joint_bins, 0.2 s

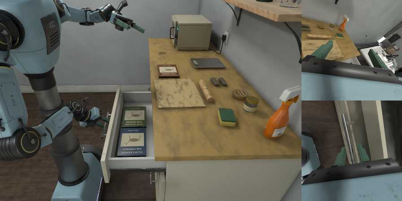R joints 12 32 -82 110 -21 -52 -1, 260 -18 804, 56 40 -72, 79 -1 61, 36. L joints 28 71 -27 140 52 -31 -131, 428 173 1241, 71 -66 -23, -58 -74 34, 110. Torso joints 417. Camera 479 -819 1477, 2 83 -55, 100 -3 0

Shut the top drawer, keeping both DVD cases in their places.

129 125 129 122 129 131 128 84 128 128 128 128 128 128 128 255 128
